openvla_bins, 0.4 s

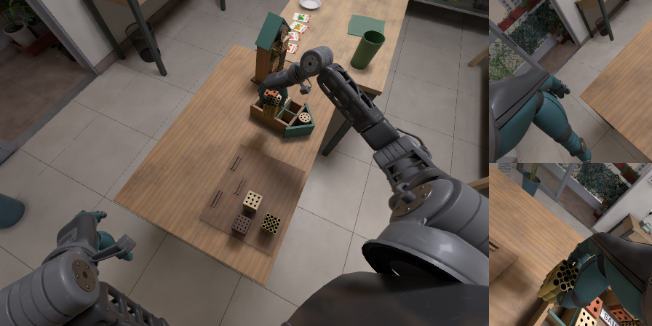R 104 -234 776, -1 42 91, -93 -34 15, 49, tips 15 14 124, 24 78 125, 6 78 125, -10 42 56. L -290 160 451, 0 42 91, 71 64 -29, 96, tips 15 12 123, 21 -106 124, 4 -106 125, -13 -107 122. Base. Camera 794, 0 -42 -91

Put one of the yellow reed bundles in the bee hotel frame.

113 78 158 128 146 169 90 128 128 128 128 128 128 128 128 128 128 128 128 128 128 128 128 128 128 255 128 128 128 128 128 128 128 128 128 128 128 128 128 128 128
